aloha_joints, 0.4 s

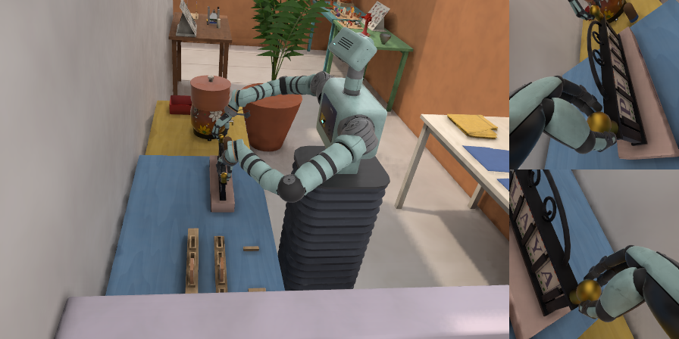R joints 28 65 -33 108 77 -64 31, 468 -285 171, 0 0 -100, 89 46 0, 21, tips 7 22 104, 20 55 105, 3 55 105. L joints 57 40 -60 96 86 -63 15, 470 34 172, 0 0 -100, -44 90 0, 32, tips 14 -16 104, 18 -60 105, 4 -61 105. Torso joints 364. Base. Camera 595 1384 1113, -15 -82 -55, -99 12 9
[0.997, 0.693, -1.050, 1.679, 1.493, -1.106, 0.266, 0.40, 0.014, -0.016, 0.104, 0.018, -0.060, 0.105, 0.004, -0.061, 0.105, 0.485, 1.137, -0.583, 1.890, 1.350, -1.113, 0.539, 0.26, 0.007, 0.022, 0.104, 0.020, 0.055, 0.105, 0.003, 0.055, 0.105, 0.364, 0.000, 0.000, 0.000]

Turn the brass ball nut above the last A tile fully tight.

[0.994, 0.694, -1.050, 1.689, 1.463, -1.104, 0.311, 0.43, 0.013, -0.015, 0.104, 0.018, -0.063, 0.105, 0.004, -0.063, 0.105, 0.487, 1.077, -0.596, 1.986, 1.090, -1.373, 1.189, 0.07, 0.019, 0.054, 0.091, 0.016, 0.034, 0.097, 0.004, 0.045, 0.101, 0.364, 0.000, 0.000, 0.000]
